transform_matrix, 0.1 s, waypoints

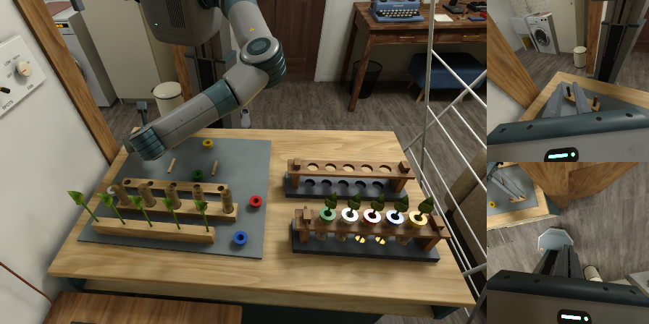R 373 -142 1259, 0 0 -100, 0 -100 0, 2. L 526 144 949, -55 -67 -50, -77 64 0, 26. Base. Camera 998 744 1485, -62 -33 -71, -43 90 -5
right matrix: 1.000 -0.002 -0.002 0.373 -0.002 -1.000 -0.002 -0.142 -0.002 0.002 -1.000 1.259; gripper: 0.002
left matrix: -0.316 -0.772 -0.551 0.526 -0.382 0.635 -0.671 0.144 0.869 -0.002 -0.495 0.949; gripper: 0.026
base: 0.000 0.000 0.000

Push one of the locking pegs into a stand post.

right matrix: 1.000 0.000 -0.002 0.373 0.000 -1.000 -0.001 -0.142 -0.002 0.001 -1.000 1.259; gripper: 0.006
left matrix: -0.317 -0.772 -0.551 0.526 -0.384 0.636 -0.670 0.144 0.867 -0.001 -0.498 0.950; gripper: 0.000
